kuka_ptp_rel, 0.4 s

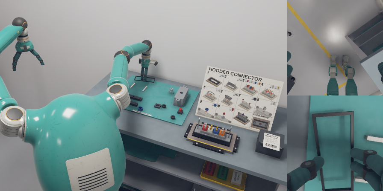R joints 113 47 126 43 66 82 -22, 521 -626 51, 1 0 -100, -78 62 0, 39, tips 0 -25 145, 12 30 146, -12 31 146. L joints 129 45 -75 64 -72 108 -40, 552 98 274, 0 0 -100, 0 -100 0, 126, tips 0 75 145, 12 -74 147, -12 -74 147. Torso joints 435. Base. Camera -999 208 1031, 73 -40 -55, -46 -89 4

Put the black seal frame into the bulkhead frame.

R: PTP_REL {A1 1.78, A2 0.59, A3 -1.35, A4 -0.71, A5 -0.78, A6 1.82, A7 0.42}
R: GRIP(23.5)
L: PTP_REL {A1 -0.01, A2 0.06, A3 0.01, A4 0.09, A5 0.02, A6 -0.01, A7 0.04}
